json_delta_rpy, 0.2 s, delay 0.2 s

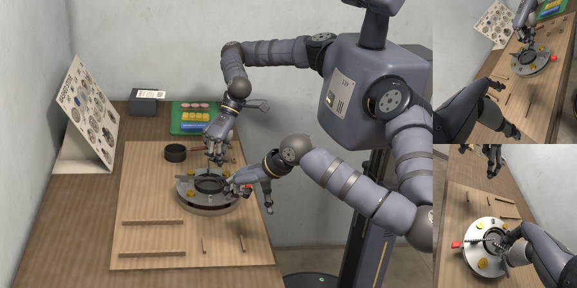R 444 -66 986, 2 -1 -100, 75 66 1, 0, tips 15 39 124, 24 53 125, 6 54 125, -10 42 56, -22 41 51. L 438 213 1022, 0 0 -100, -70 72 0, 96, tips 15 9 124, 23 -102 126, 6 -104 125, -10 -40 66, -22 -39 59. Base. Camera 798 1145 1732, -24 -84 -48, -97 24 5

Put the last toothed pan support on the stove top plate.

{"right": {"position": {"x": 16.0, "y": 34.4, "z": -3.0}, "rotation": {"roll": 0.6, "pitch": -0.4, "yaw": -17.4}}}
